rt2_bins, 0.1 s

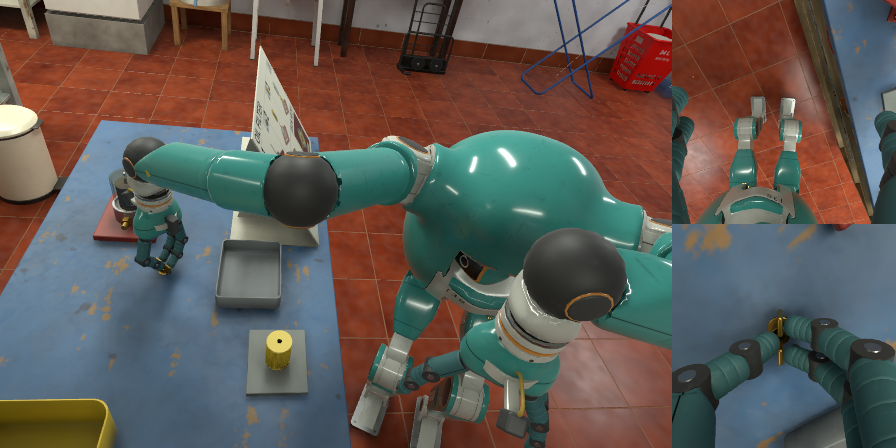R 325 -600 810, 0 -1 -100, -98 20 0, 2, tips 0 -12 144, 12 8 146, -12 7 146. L 505 -51 1009, 0 0 -100, 0 -100 0, 126, tips 0 75 145, 12 -74 147, -12 -74 147. Base. Camera 799 -184 1479, -73 -15 -67, -33 93 15

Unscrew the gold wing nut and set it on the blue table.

0 128 128 129 128 128 128 225 128 123 128 128 133 128 128 133 128 128 128 128 128 128 128 0 128 128 128 128 128 128 128 128 128 128 128 128
